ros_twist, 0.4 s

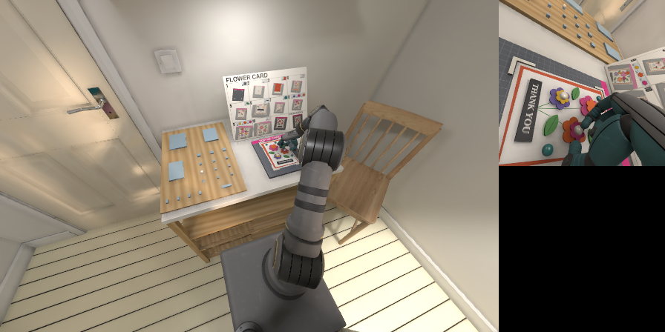R 494 -208 28, -5 -7 -100, 63 77 -8, 11, tips 14 22 90, 15 56 91, 5 37 62. Base. Head -18 50. Camera 13 134 578, 61 -20 -77, -31 -95 0

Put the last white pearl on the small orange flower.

twist: {linear: {x: 0.002, y: 0.201, z: 0.044}, angular: {x: 0.01, y: -0.03, z: -0.37}}
gripper: {position: 0.012}
thumb: {thumb_x: 0.000, thumb_y: 0.000, thumb_z: 0.000}
index: {index_x: 0.000, index_y: 0.000, index_z: 0.000}
middle: {middle_x: 0.000, middle_y: 0.000, middle_z: 0.000}
cmd_vel: {linear: {x: 0.000, y: 0.000}, angular: {z: 0.000}}
head: {pan: 0.00, tilt: 0.00}
